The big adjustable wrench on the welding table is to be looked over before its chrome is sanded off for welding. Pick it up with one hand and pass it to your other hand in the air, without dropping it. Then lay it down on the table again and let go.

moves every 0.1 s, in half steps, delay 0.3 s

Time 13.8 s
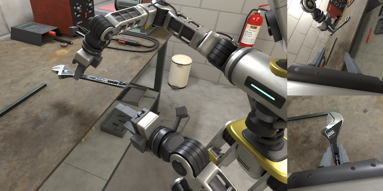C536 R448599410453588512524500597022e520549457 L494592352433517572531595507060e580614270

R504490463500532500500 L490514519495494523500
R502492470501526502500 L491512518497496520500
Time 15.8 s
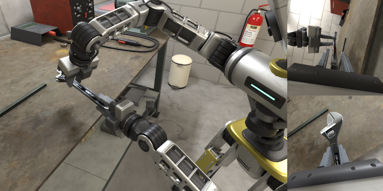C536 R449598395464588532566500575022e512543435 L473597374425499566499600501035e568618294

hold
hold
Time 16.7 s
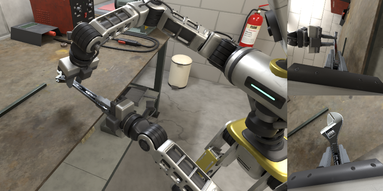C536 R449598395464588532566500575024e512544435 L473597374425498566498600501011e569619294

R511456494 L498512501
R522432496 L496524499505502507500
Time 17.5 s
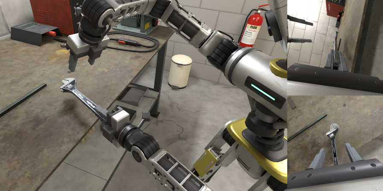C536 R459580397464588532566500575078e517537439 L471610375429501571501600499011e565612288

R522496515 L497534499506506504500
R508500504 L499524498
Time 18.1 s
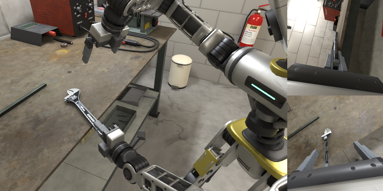C536 R471576406464587532567500575110e523536452 L470623374435499576499600501011e558599289

hold
hold
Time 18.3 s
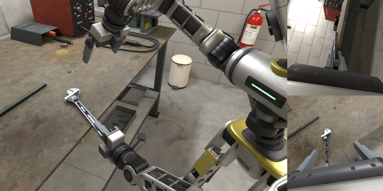C536 R471575406464588532567500575110e523536452 L470624374435497576498600502011e558601290

R498500501 L500500500500500500500
hold
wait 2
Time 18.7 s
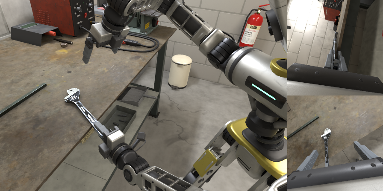C536 R471576406464588532567500575110e523536452 L470625374435497576498600502011e558600290

L500500500500500500529
hold
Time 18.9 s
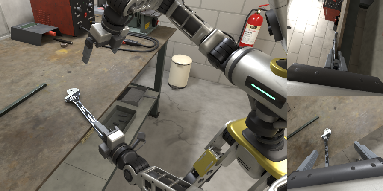C536 R471576406464588532567500575110e523536452 L470625374435497576497600501011e558601290

hold
hold
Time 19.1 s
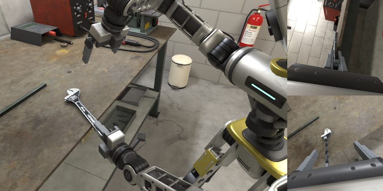C536 R471576406464588532567500575110e523536452 L470625374435497576497600501014e558600290

L502502495499498496500
L515506482495496491500
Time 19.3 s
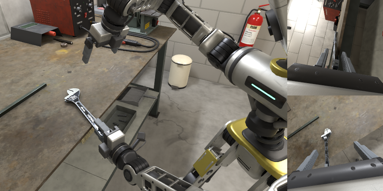C536 R471576406464588532567500575110e523536452 L470624374435497576497600501040e558600290

L524506471491492486500
L524502471485490482500
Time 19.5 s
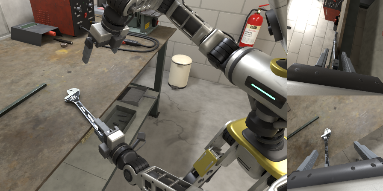C536 R471576406464588532567500575110e523536452 L470624374435497576497600501040e558601290

L524500477483490481500
L525500474482488479500
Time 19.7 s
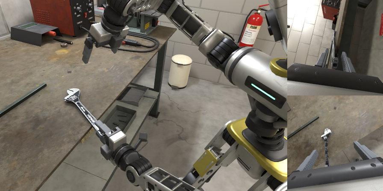C536 R471576406464588532567500575110e523536452 L472625372433502574502600499040e560601287

L522504467480486479500
L519502464480486479500
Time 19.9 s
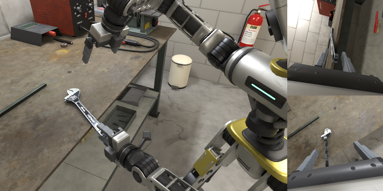C536 R471576406464588532567500575110e523536452 L475625369431512571509599493040e564605282

L516496473482486479500
L512482487482486479500
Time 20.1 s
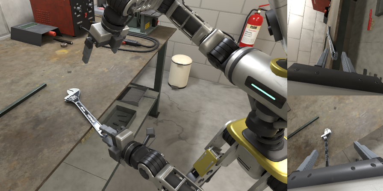C536 R471576406464588532567500575110e523536452 L478625366429522567518598487040e571615283

L506474500483486481500
L502472506486488484500
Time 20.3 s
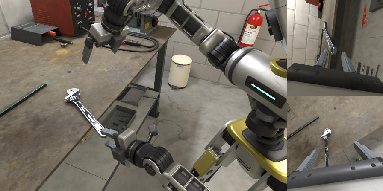C536 R471576406464588532567500575110e523536452 L480625362427532561526595480040e575619283

L500480506492492488500
L499490504495496493500
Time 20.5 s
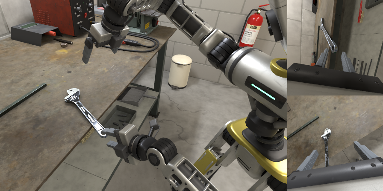C536 R471576406464588532567500575110e523536452 L481623361427542554534591476040e574619284

L499498503
hold
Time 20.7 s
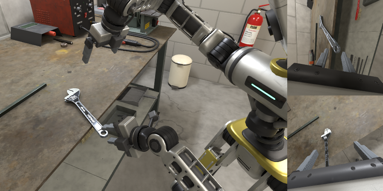C536 R471576406464588532567500575110e523536452 L481620362428548549540588473040e571617286

hold
L489500510
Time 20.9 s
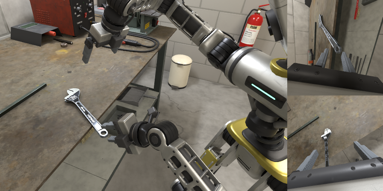C536 R471576406464588532567500575110e523536452 L481620362428550548542586472040e569615287

L477500519
L464498525
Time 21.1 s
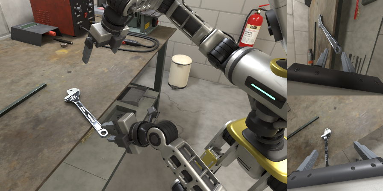C536 R471576406464588532567500575110e523536452 L481620362428550548542586472040e569615287

L457498528
L451498534
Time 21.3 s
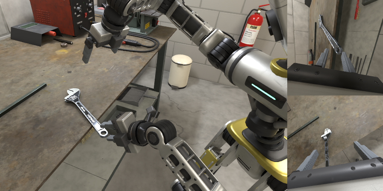C536 R471576406464588532567500575110e523536452 L479620363428550548542586472040e568615288

L447498536
L450498532
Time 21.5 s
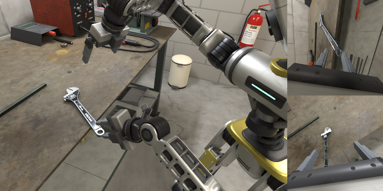C536 R471576406464588532567500575110e523536452 L476620365428550548542586472040e566613291

L455500529
L462500524
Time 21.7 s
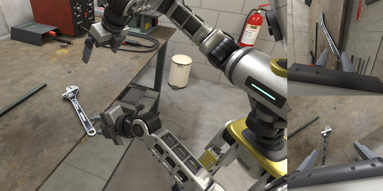C536 R471576406464588532567500575110e523536452 L469619370428550548542586472040e562611296

L474498516
L486500507
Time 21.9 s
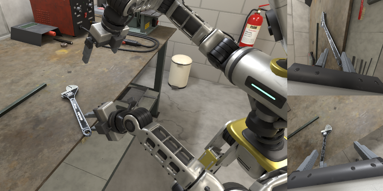C536 R471576406464588532567500575110e523536452 L465619373428551548542586472040e559608301

hold
hold
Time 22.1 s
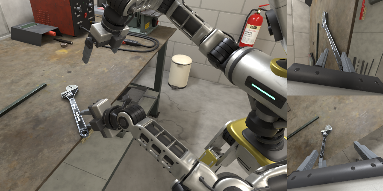C536 R471576406464588532567500575110e523536452 L460619376428551548542586472040e557605306

hold
L521486486
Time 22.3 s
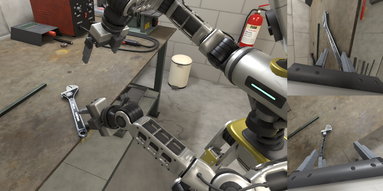C536 R471576406464588532567500575110e523536452 L459619377428550548542586472040e556603308

L541470473
L555458464e522522448
L561450462500498500540e522516448
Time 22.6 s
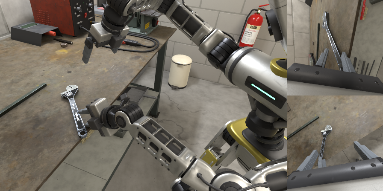C536 R471576406464588532567500575110e523536452 L459619377428550548542586472040e556603307

L561444462500500500540e517506447
L559442462500500500540
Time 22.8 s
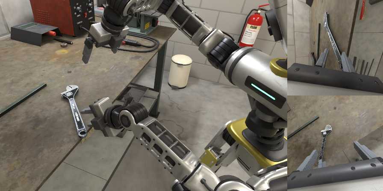C536 R471576406464588532567500575110e523536452 L464616374428550548542587472040e557605302

L552446467500500500530
L542452475
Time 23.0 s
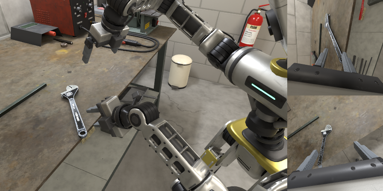C536 R471576406464588532567500575110e523536452 L470610369428550547542587473058e560607297

L524472485
hold
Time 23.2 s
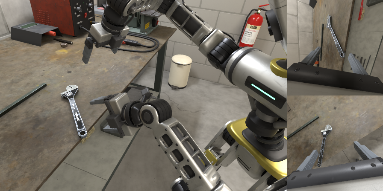C536 R471576406464588532567500575110e523536452 L477604365427550547542587473098e561607291

L500500500
hold
